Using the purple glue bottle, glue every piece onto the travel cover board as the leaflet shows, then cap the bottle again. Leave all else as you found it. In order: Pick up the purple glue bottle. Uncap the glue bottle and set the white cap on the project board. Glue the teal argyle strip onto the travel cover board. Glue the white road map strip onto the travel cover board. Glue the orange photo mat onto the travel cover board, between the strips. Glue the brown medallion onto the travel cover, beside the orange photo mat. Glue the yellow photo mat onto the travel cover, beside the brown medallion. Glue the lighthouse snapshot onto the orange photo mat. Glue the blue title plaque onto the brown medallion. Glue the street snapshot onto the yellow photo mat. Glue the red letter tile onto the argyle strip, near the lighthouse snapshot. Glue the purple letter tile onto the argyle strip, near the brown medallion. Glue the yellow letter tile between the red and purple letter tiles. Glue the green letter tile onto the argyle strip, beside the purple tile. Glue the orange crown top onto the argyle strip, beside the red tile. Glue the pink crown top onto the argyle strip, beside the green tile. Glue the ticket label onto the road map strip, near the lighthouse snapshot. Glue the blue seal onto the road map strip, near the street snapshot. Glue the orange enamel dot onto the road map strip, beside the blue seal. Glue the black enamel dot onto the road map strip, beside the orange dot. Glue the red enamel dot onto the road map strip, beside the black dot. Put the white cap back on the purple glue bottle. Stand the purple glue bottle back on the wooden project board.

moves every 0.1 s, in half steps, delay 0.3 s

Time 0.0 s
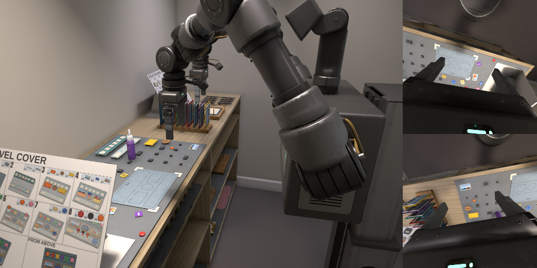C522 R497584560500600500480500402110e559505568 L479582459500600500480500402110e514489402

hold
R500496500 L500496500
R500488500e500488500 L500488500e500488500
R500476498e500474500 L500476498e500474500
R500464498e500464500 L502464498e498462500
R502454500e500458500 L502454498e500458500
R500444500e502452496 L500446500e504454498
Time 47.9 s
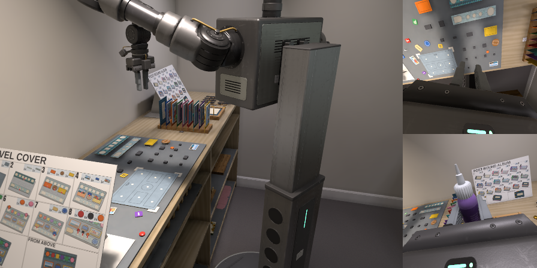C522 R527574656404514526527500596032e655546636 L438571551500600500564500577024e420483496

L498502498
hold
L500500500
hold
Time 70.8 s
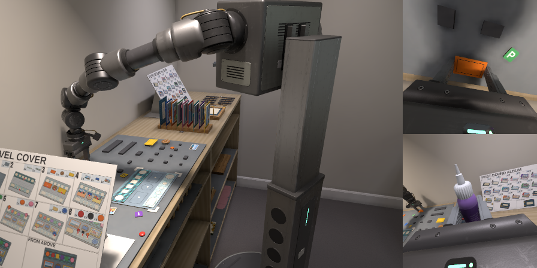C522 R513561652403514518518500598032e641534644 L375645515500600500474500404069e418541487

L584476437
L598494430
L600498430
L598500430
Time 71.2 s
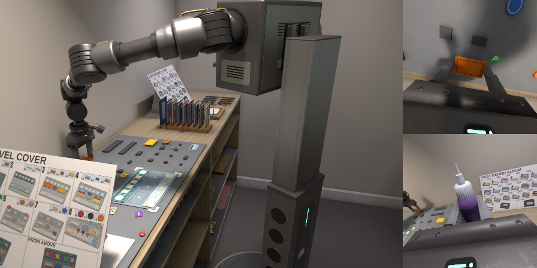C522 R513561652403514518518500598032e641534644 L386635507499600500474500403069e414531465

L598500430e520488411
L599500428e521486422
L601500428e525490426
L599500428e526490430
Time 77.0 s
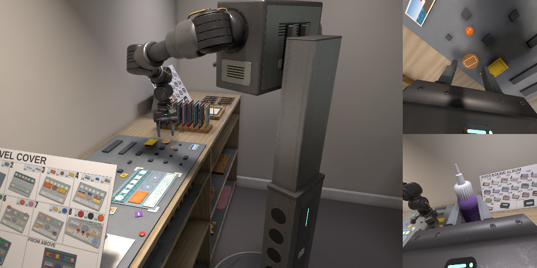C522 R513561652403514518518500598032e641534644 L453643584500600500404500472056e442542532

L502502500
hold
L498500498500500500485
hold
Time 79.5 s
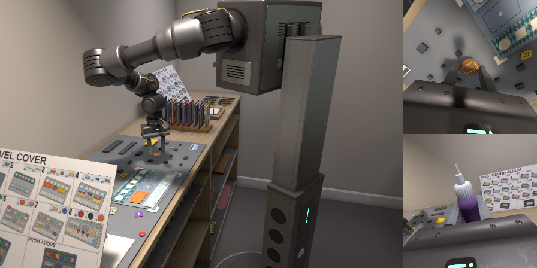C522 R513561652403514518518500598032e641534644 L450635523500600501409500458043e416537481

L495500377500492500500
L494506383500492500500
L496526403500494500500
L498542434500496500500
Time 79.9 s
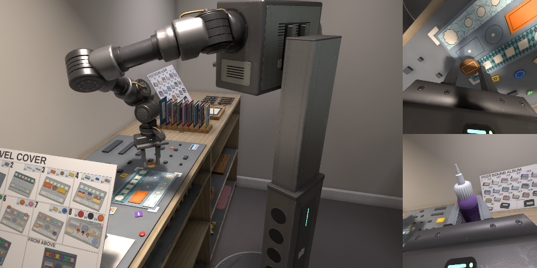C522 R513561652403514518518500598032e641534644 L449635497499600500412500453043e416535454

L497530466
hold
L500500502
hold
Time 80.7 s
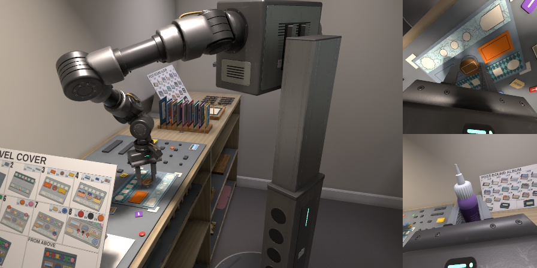C522 R513561652403514518518500598032e641534644 L448641482499600500413500450043e421535438

hold
L502516500
L502528500500500498500e499510514
L502526500e499510514
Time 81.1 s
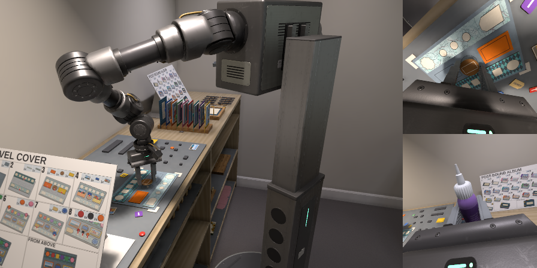C522 R513561652403514518518500598032e641534644 L448642482499600500413500450043e421535438

L500516502
L500510500
L500504502500500500510
L500502502500500500507
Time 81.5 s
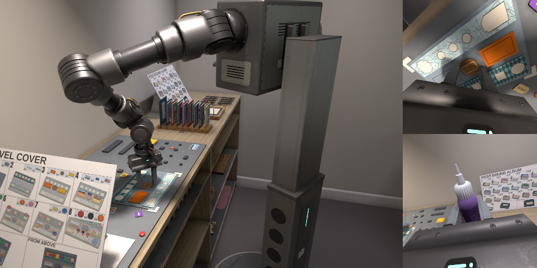C522 R513562652403514518518500598032e641534644 L449646482500600500413500450043e421538440

hold
hold
hold
hold
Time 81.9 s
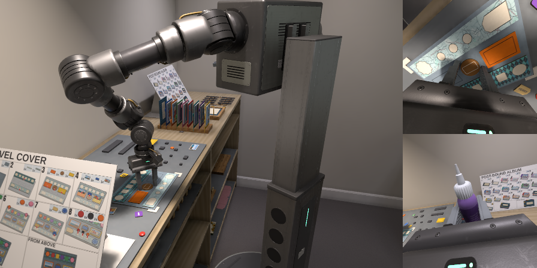C522 R513561652403514518518500598032e641534644 L449647482500600500413500450050e421538440

L497456510500502500500
L496418528500504500500
L490430567500514500500
L485464607500526500500
L481486629498530500500e474504632
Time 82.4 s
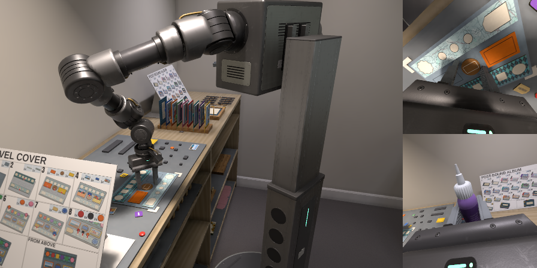C522 R513561652403514518518500598032e641534644 L448641484500600500413500451050e419534441

L480494633498530500503e484502637
L483498629500530500500e495500630
L485496627500530500500
L485496627502528502500
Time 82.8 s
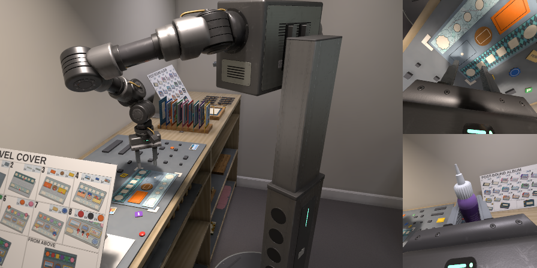C522 R513561652403514518518500598032e641534644 L445633506501600500406501467050e415534465

L483496629502528502500
L483496629500528500500
L483496629500528500503
L483496631500530500500e540490614
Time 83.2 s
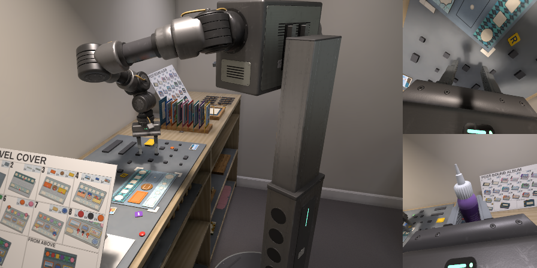C522 R513561652403514518518500598032e641534644 L442633534500600500401500488053e417534490

L483498627502530500500e548490615
L483496627502528502500
L484496619502526502500
L489496575502516502500
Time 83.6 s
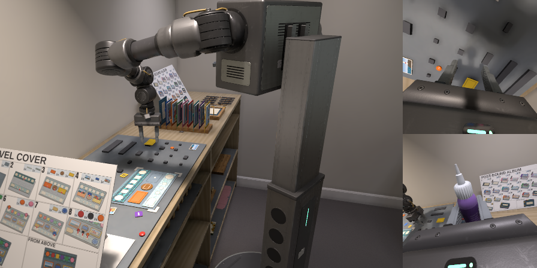C522 R513561652403514518518500598032e641534644 L438632562501600499401501510056e425532514

L496498528
hold
L497500494500500500500
hold
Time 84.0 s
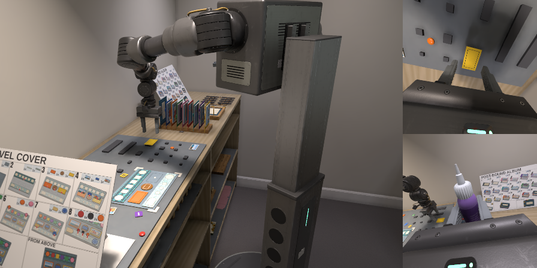C522 R513562653403514518518500598032e641534644 L436632582500600500403501525056e435532529

hold
hold
hold
L498542498
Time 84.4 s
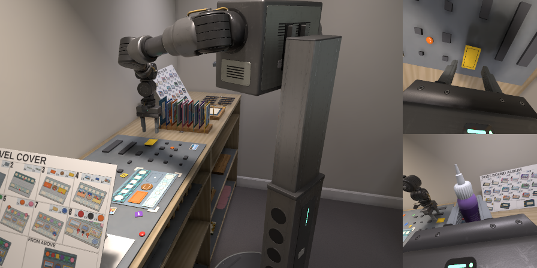C522 R513561652403514518518500598032e641534644 L435632581500600500403500525056e435532529

L496576498502502502500
L498570498
L498538502
L502518500
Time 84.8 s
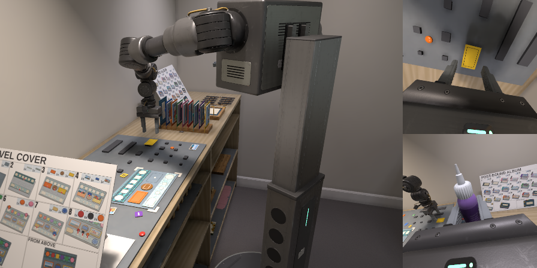C522 R513561652403514518518500598032e641534644 L435638581500600500403500525056e438538530

L502506500500500500500
L500502500
hold
hold
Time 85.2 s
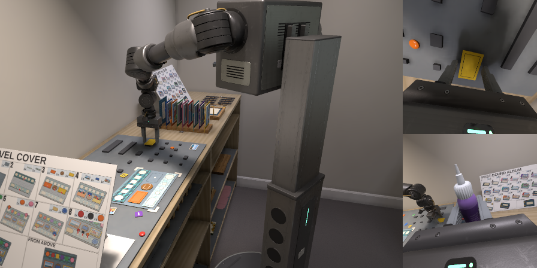C522 R513561652403514518518500598032e641534644 L435645582500600500403499526056e440541531

L500500500500500500485
hold
hold
hold
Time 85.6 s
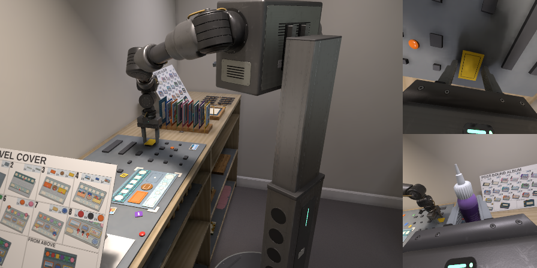C522 R513561652403514518518500598032e641534644 L435645582500600500403500526056e440541531

hold
L500500500500500500496
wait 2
L503462484
L507430464e442446455
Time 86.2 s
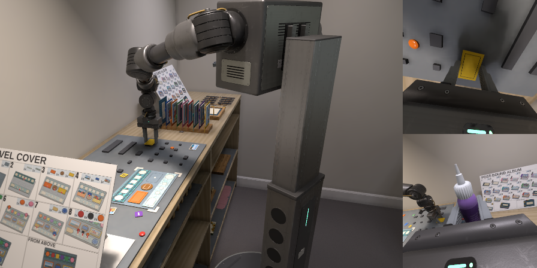C522 R513561652403514518518500598032e641534644 L435645582500600500403500526043e441541531

L512440431e432452432
L521476399e437478416
L524494384e444494407
L524500384e454498410
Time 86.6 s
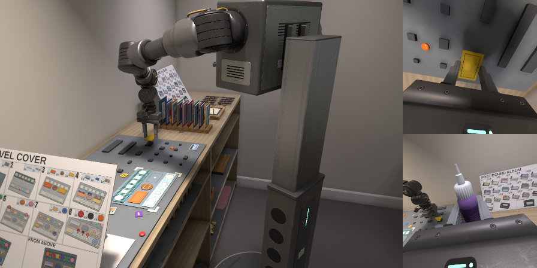C522 R513561652403514518518500598032e641534644 L437636575499600500403499526043e431534523

L526500384
L526500384
L526500384
L526500386
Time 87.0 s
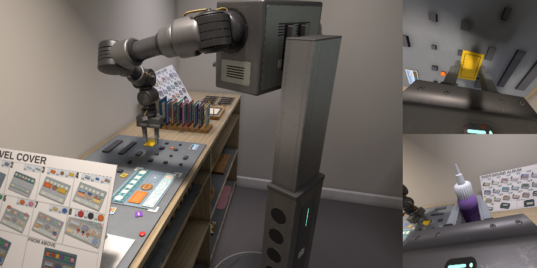C522 R513561652403514518518500598032e641534644 L442635550499600501403499526043e420533503

L526500386e483500414
L526502386e486496412
L526502388
L524504390
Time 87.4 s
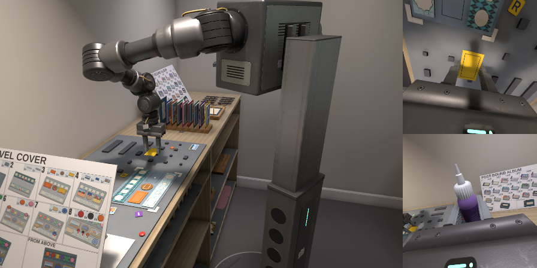C522 R513561652403514518518500598032e641534644 L447635526499600500403499526043e415534484

L520524411
L513542439
L505532468
L501512490
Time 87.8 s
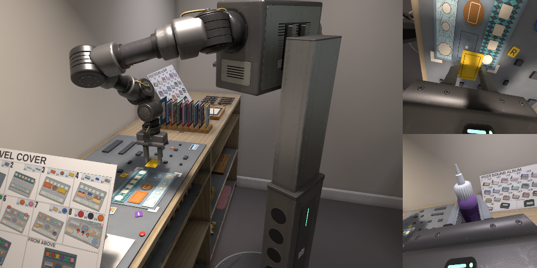C522 R513561652403514518518500598032e641534644 L452637503500600500403500526043e415536465

hold
hold
hold
hold
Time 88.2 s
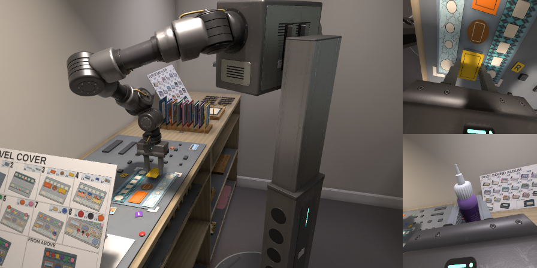C522 R513561652403514518518500598032e641534644 L453641499500600500403500526043e416538461

L500514504
L501526506
L502524504
L500516502
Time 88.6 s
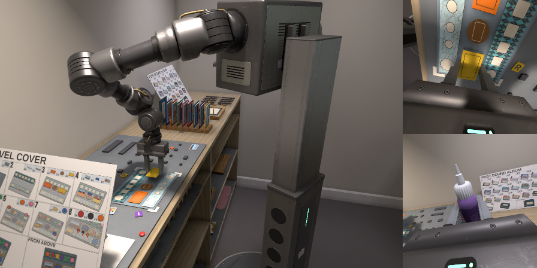C522 R513561652403514518518500598032e641534644 L453642500500600500403500526043e416539462

L500510500
L502504500500500498510
L500500500500500498504
hold
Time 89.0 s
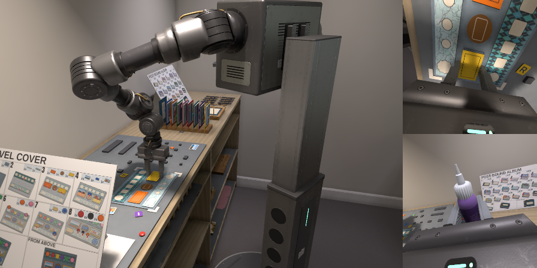C522 R513561652403514518518500598032e641534644 L453647500500600500403500526043e417542463

hold
hold
hold
L500458502
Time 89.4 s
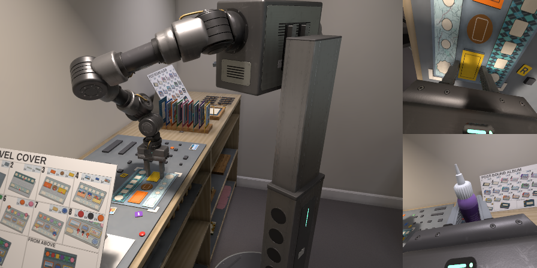C522 R513561652403514518518500598032e641534644 L453647500500600500403500526047e417541462

L497414506500504500500e484444505
L490400519500526500500e481432516
L485408533500550500500e481432528
L480414544500566500500
L473414552500572502500
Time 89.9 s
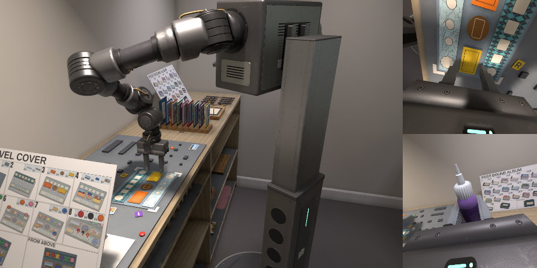C522 R513561652403514518518500598032e641534644 L452635501501600500404500530047e414532463

L473414554500576502500
L473414552498576500500
L475416552498574500500
L473414554500576500500e503418536
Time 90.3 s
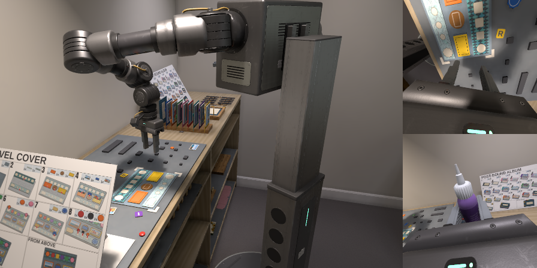C522 R513561652403514518518500598032e641534644 L447614513500600501435499576047e412518470

L473416554500576500500e507410537
L473416554500574500500e510420529
L475414552500576500500e514424527
L475414552500574500500e519418530
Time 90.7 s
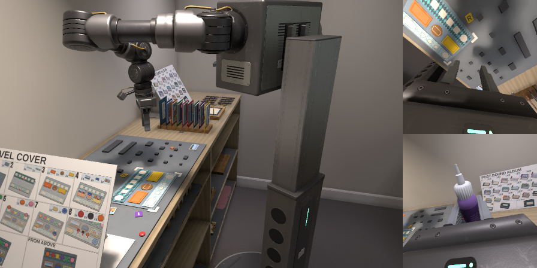C522 R513561652403514518518500598032e641534644 L441596524500600500485500599047e412502477

L473416552500574500500e522424528
L476422548500570500500e520440524
L485452531500544500500
L495482512
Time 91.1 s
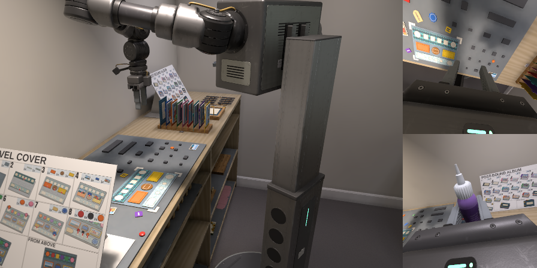C522 R513561652403514518518500598032e641534644 L436577535500600500540500592047e416485483

L498500500500502500500
hold
hold
hold
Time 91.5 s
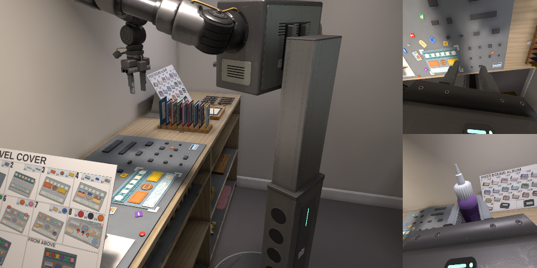C522 R513561652403514518518500598032e641534644 L434571540500600500557500582047e417481485

B500500505
B500500515
B500500527
R496498496 B500500538
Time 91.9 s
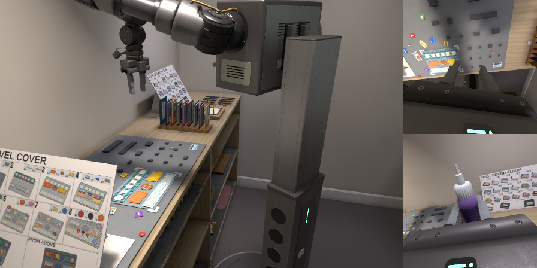C522 R513561652403514518518500598032e641534644 L434571539500600500557500582047e417481484

R494498495 L497500494 B500500547
B500500556
B500500563
R500500498 B500500569
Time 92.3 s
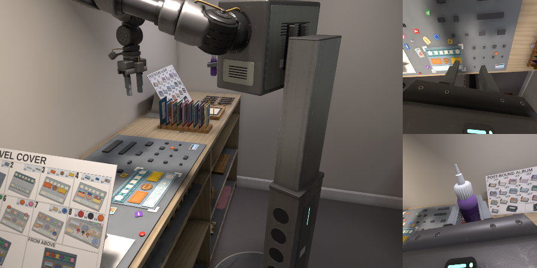C522 R497561645401514507507500600032e625534652 L431571525500600500548500588047e420481468

L500500498 B500500573
B500500577
R498498498 B500500578
B500500580
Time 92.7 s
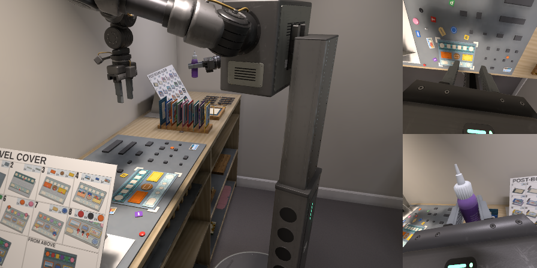C522 R473562631402514489489500599032e593534661 L429571501500600500532500595047e431481439

B500500577
B500500575
B500500571
B500500563
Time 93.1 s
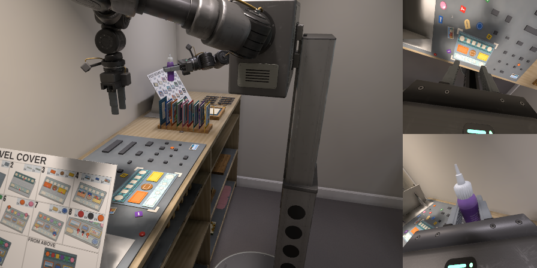C522 R445561606407514466466500594032e556534663 L434571469500600500508500600047e450481410

B500500555
B500500548
R502500502 B500500539
R504500504 L500500504 B500500529
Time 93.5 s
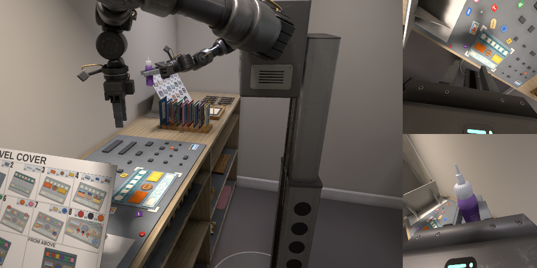C522 R427561579416514448448500585032e525534658 L444571443500600500488500599047e470481389

B500500517
R502500504 L500498504
hold
hold
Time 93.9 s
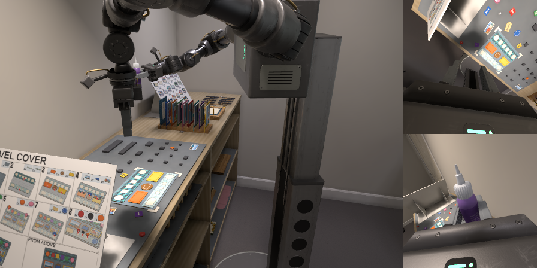C522 R420561564422514439439500579032e511534654 L451571430500600500477500597047e481481381

hold
hold
hold
R505526468474502474500
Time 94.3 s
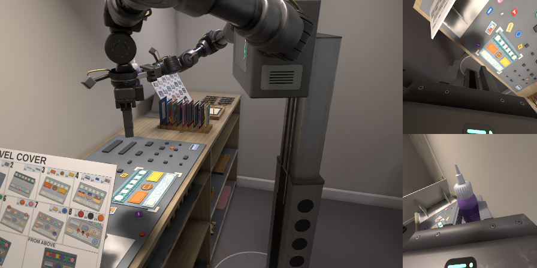C522 R420562564422514439438500579032e511534654 L451571430500600500477500597047e481481381

R507552438447504445500
R509562424437506434500
R511564423438508430500
R511562425440510431500
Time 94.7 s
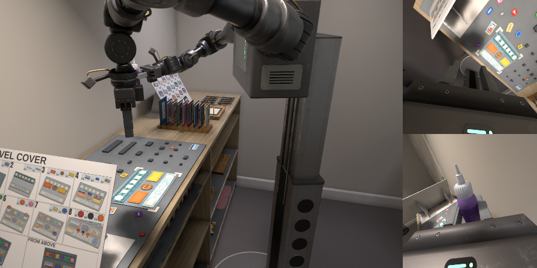C522 R420565560423516438440518578032e508538652 L452571430500600500477500597047e481481381

R511562425442512431500
R513562425442514429500
R512560427444514429500e466544453
R510562427444516427500
